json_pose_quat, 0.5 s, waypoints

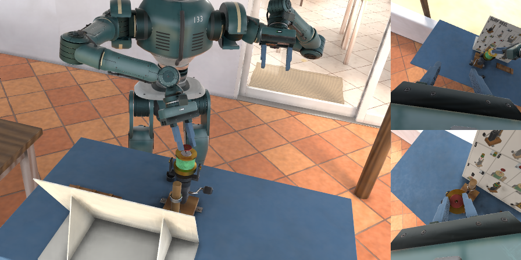R 562 -40 253, 53 22 -82, 38 -92 0, 31. L 398 267 435, 69 -18 -70, -25 -97 -1, 68. Base. Camera 1524 -261 970, -81 20 -56, 19 98 9
{"right": {"position": [0.562, -0.040, 0.253], "rotation": [0.058, -0.936, -0.186, -0.292], "gripper": 0.031}, "left": {"position": [0.398, 0.267, 0.435], "rotation": [0.047, 0.914, -0.118, 0.385], "gripper": 0.068}, "base": [0.000, 0.000, 0.000]}

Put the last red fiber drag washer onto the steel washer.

{"right": {"position": [0.562, -0.040, 0.242], "gripper": 0.000}}
